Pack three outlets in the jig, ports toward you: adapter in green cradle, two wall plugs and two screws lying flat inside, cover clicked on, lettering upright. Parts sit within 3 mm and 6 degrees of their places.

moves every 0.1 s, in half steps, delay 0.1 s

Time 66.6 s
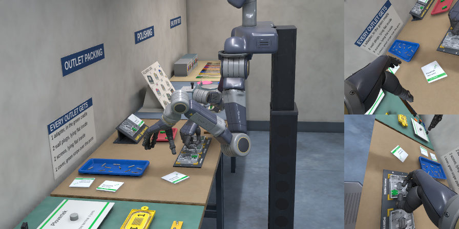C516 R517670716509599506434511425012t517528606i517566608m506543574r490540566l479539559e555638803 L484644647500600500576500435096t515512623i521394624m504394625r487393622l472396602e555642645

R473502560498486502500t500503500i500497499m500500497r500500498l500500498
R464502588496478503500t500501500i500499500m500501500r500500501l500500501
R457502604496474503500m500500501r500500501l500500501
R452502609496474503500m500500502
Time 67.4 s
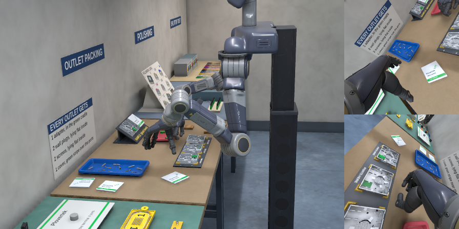C516 R497671757503600504463504407010t517529606i517565608m506543574r490540566l479539560e560616832 L484644647500600500576500435096t515512623i521394624m504394625r487393622l472396602e555642645

R451502607496472503500
R453502605496472503500
R456502598496474503500
R466500580496480503500
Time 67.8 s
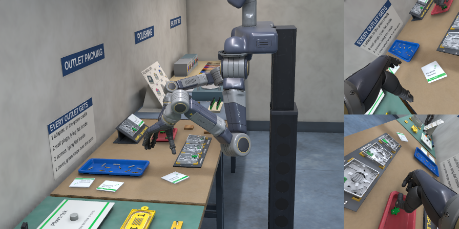C516 R486672780501600501482501402010t517529606i517565608m506543574r490540566l479539560e558612835 L484644647500600500576500435096t515512623i521394624m504394625r487393622l472396602e555642645

R476500556498486502500e478486502
R489500529500492502500
R498500509
hold
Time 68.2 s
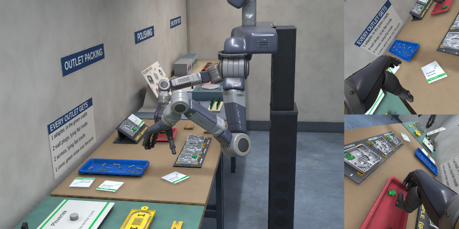C516 R483672788500600500489500401010t517529606i517565608m506543574r490540566l479539560e555610835 L484644647500600500576500435096t515512623i521394624m504394625r487393622l472396602e555642645

hold
R508520498500502500500
R510540498
R508544498500502500500
R504538499500502500500
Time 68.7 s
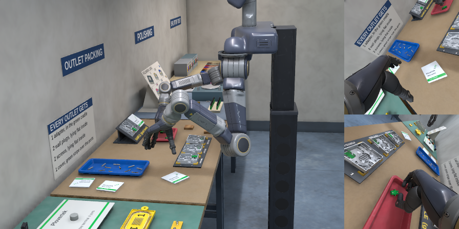C516 R484677788500600500488500401010t517529606i517565608m506543574r490540566l479539560e557613833 L484644647500600500576500435096t515512623i521394624m504394625r487393622l472396602e555642645

R504528499
R502518500
R502508500
hold
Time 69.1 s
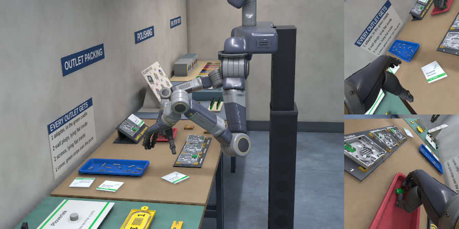C516 R484683788500600500487500401010t517529606i517565608m506543574r490540566l479539560e557615832 L484644647500600500576500435096t515512623i521394624m504394625r487393622l472396602e555642645

hold
hold
Rt500505500i500495500
hold
Ri501495500
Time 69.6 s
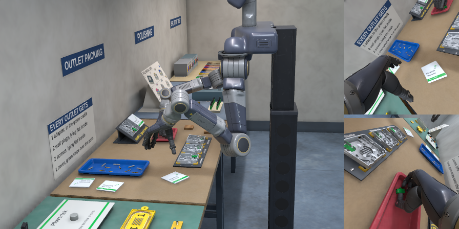C516 R484683788500600500487500401009t517530606i518564608m506543574r490540566l479539560e557615832 L484644647500600500576500435096t515512623i521394624m504394625r487393622l472396602e555642645

Rt500498500i500499499
Rt501501499i501497498m500500498r500500498l500500499
Rm500500497r500500497l501500497
Rt500503499i500497499m500500497r500500497
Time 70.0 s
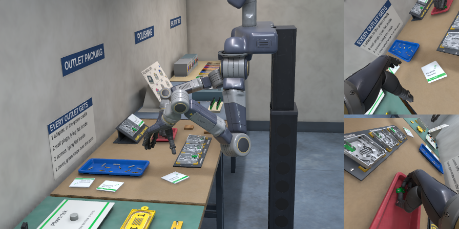C516 R484683788500600500487500401006t518531606i518561608m506543574r490540566l479539559e557615832 L484644647500600500576500435096t515512623i521394624m504394625r487393622l472396602e555642645

Rm500500497r500500497l501500497
Rm500500497r500500497
Ri501496499m500500497l500501498
Rm500500497r500501498
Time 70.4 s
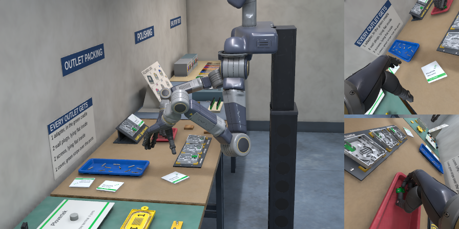C516 R484683788500600500487500401006t518531606i518561608m506543570r490540562l479539556e557615832 L484644647500600500576500435096t515512623i521394624m504394625r487393622l472396602e555642645

R500494500e495492505
R500486500
R502474500
R504464499
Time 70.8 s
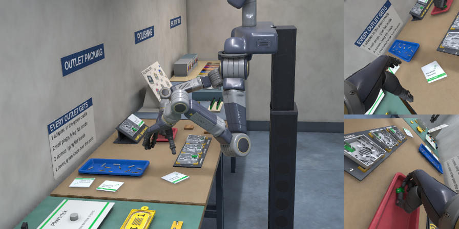C516 R484681788500600500487500401006t518531607i518561609m506543567r490541560l479540555e557614833 L484644647500600500576500435096t515512623i521394624m504394625r487393622l472396602e555643645

R502468502m500501499r500501499l500501499
hold
R502496500
hold
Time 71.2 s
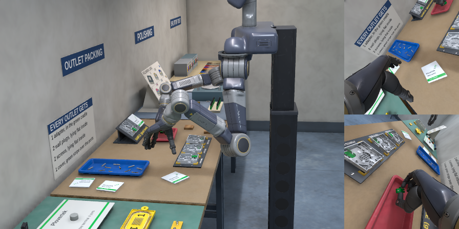C516 R484676788500600500487500401006t518531607i518561609m506544566r490542559l478541554e557612834 L484644647500600500576500435096t515512623i521394624m504394625r487393622l472396602e555643645

hold
R513486485502506500500
R529476470504512499500
R549484450508520500500e541498512
R568496430510528500500e549502509
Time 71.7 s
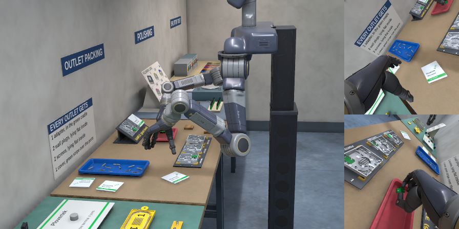C516 R487674785500600501483501402006t518531607i518561609m506544566r490542559l478541554e560612835 L483644647500600500576500435096t515512623i521394624m504394625r487393622l472396602e555643645

R576500418510530500500
R576500416510532500500
R574500417508532498500
R574500419508532498500
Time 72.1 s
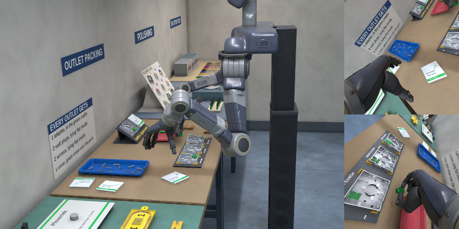C516 R502674768501600510461509408006t518531607i518561609m506544566r490542559l479541554e570614836 L484644647500600500576500435096t515512623i521394624m504394625r487393622l472396602e555642645

R572500421510532498500
R566498428509530496500
R552498443507524497500
R535500461506516499500
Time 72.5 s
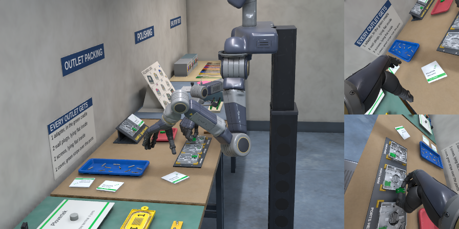C516 R520673750506599515440516422006t518531607i518561609m506544566r490542559l479541554e574626826 L484644647500600500576500435096t515512623i521394624m504394625r487393622l472396602e555642645

R519500480504508499500
hold
hold
hold
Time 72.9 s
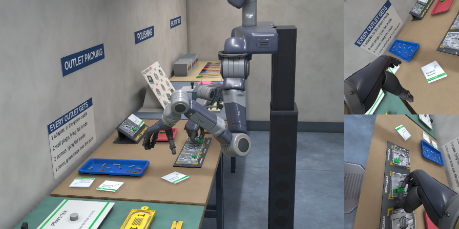C516 R523673746508598517436518426006t518531607i518561609m506544566r490542559l479541554e574628824 L483644647500600500576500435096t515512623i521394624m504394625r487393622l472396602e555642645

hold
R502516502498502500500
R502530502498502498500
R502526502
R502516502
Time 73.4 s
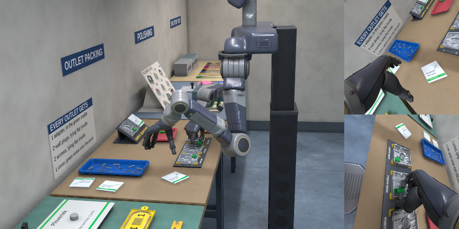C516 R523677746509598516435518426006t518531607i518561609m506544566r490542559l479541554e575628824 L484644647500600500576500435096t515512623i521394624m504394625r487393622l472396602e555642645

hold
hold
hold
R502502500
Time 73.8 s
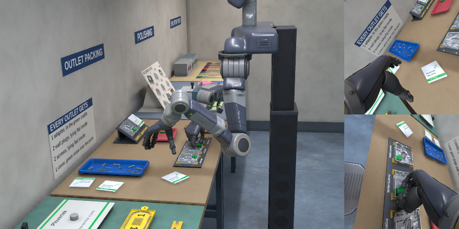C516 R523679746509598516435518426006t518531607i518561609m506544566r490542559l479541554e575628824 L484644647500600500576500435096t515512623i521394624m504394625r487393622l472396602e555642645

R502504500498500500500
hold
R502502500
R502502500496500501500
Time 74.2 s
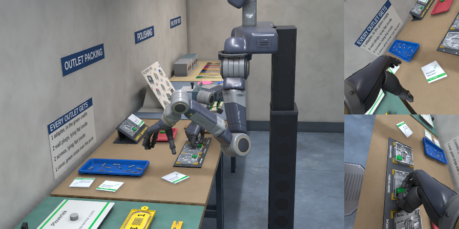C516 R523680746509598516435518426006t518531607i518561609m506544566r490542559l479541554e575627824 L484644647500600500576500435096t515512623i521394624m504394625r487393622l472396602e555642645

R502502500492502502500
R502502502490502502500
R503502504490500502500
R502500502492500502500
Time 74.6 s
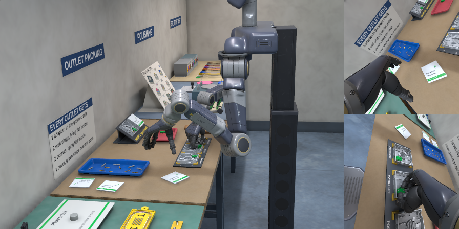C516 R523680746508599510435513425006t518531607i518561609m506544566r490542559l479541554e577626826 L484644647500600500576500435096t515512623i521394624m504394625r487393622l472396602e555642645

R500500502
hold
R502500500
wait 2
Ri500497499
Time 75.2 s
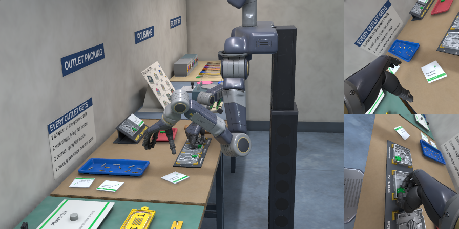C516 R523681746508599507434511425006t518531607i518561609m506544566r490542559l479541554e578624828 L484644647500600500576500435096t515512623i521394624m504394625r487393622l472396602e555642645

Rt500501500i500499500
Rt500499500i500501500
Rt500497500i500502500
Rt500496500i500504500
